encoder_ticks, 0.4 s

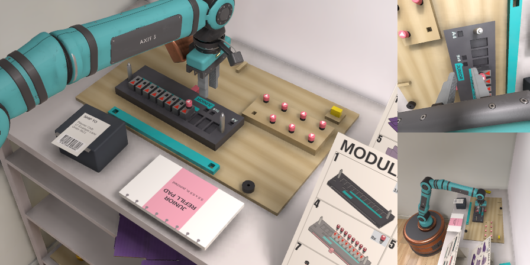R joints 13 17 82 0 81 -101, 812 -168 926, 0 0 -100, -100 3 0, 30. Camera -61 -721 1820, 59 39 -71, 55 -84 -1
2192,2243,2980,2048,2968,901,30

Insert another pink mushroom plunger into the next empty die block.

2238,2367,2803,2052,3018,785,30
